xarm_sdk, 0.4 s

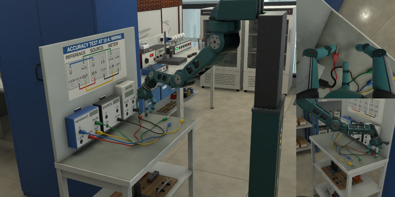R 610 -269 829, 2 0 -100, -100 -3 -2, 61, tips 0 -39 152, 33 19 153, -33 19 153. Base. Camera -275 1485 1535, 42 -86 -30, -90 -43 -5
arm.set_servo_cartesian([610.3, -268.9, 829.4, -178.6, 0.2, -88.3])
arm.set_gripper_position(348)
arm.move_thumb(0.0, -38.6, 152.4)
arm.move_index(33.4, 19.3, 152.7)
arm.move_middle(-33.4, 19.3, 152.7)
base.move(0.0, 0.0, 0.0)

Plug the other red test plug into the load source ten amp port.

arm.set_servo_cartesian([604.5, -265.1, 815.4, -178.6, 0.2, -88.3])
arm.set_gripper_position(347)
arm.move_thumb(0.0, -39.1, 152.3)
arm.move_index(32.7, 18.9, 152.1)
arm.move_middle(-33.6, 19.2, 152.6)
